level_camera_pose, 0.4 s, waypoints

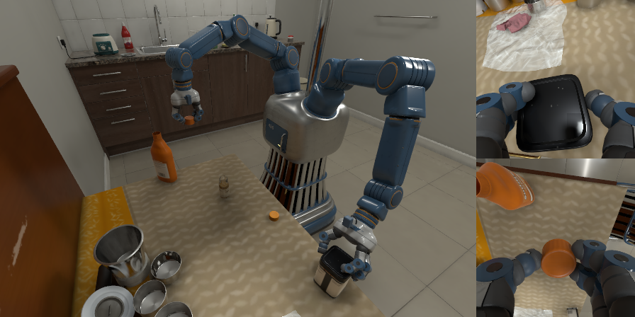R -204 362 814, 0 100 0, 86 0 52, 29, tips 0 -26 115, 15 26 117, -15 26 117. L 264 561 330, -61 61 -51, -54 15 83, 64, tips 0 44 115, 15 -31 116, -13 -53 117. Camera 681, -1 57 82, 100 1 0
R449591453500600500586500552029t500500500i500500500m500500500 L566640333439561449446515583064t500500500i500500500m500500500

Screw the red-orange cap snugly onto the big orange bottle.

R449591453500600500586500552014t500508496i499492497m501492497 L566644333440562450446515583049t500487498m499522499
